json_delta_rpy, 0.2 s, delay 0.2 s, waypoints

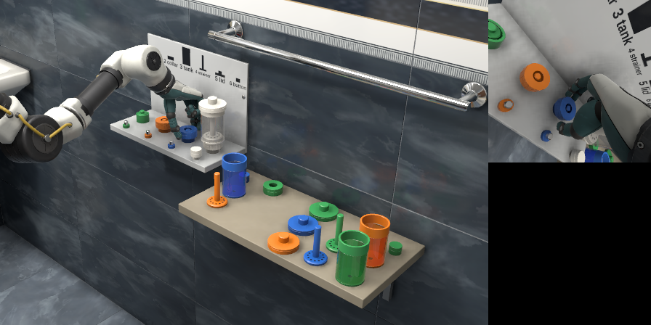R 557 -426 90, -5 -26 -96, 99 -17 -1, 51, tips 15 14 124, 23 80 125, 6 80 125, -10 40 65, -21 39 59. Base. Camera -695 -1192 760, 80 39 -46, 44 -90 2

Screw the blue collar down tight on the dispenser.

{"arm": {"position": {"x": -0.5, "y": 0.1, "z": -0.6}, "rotation": {"roll": 0.4, "pitch": -0.3, "yaw": 48.9}, "grip": 0.47, "thumb": {"thumb_x": 0.0, "thumb_y": 5.0, "thumb_z": 0.0}, "index": {"index_x": 0.0, "index_y": -5.0, "index_z": 0.0}, "middle": {"middle_x": 0.0, "middle_y": -5.0, "middle_z": 0.0}, "ring": {"ring_x": -0.3, "ring_y": 0.1, "ring_z": 0.6}, "little": {"little_x": -0.4, "little_y": 0.1, "little_z": -0.4}}, "base": {"forward": 0.2, "left": -0.3, "turn_left": 0.0}}
